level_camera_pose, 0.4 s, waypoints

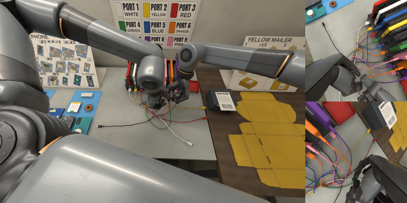R 75 450 298, -70 68 -24, 72 66 -21, 1, tips 17 33 108, 25 56 109, 6 45 63, -14 43 56. L 58 432 283, 71 68 21, 68 -73 6, 16, tips 17 -31 124, 25 -63 125, 6 -63 124, -13 -40 67. Base. Head 18 58. Camera 577, 0 84 54, 100 0 0
R519612325430568476572566479001t500500500i500500500m500500500r500500500 L514608321571568521568427506016t500500500i500500500m500500500r500500500 B500500500 E500500

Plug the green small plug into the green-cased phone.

R519612324430568476572566479001t502510496i499489493 L518611323571568521568427506016i500500499m500501500
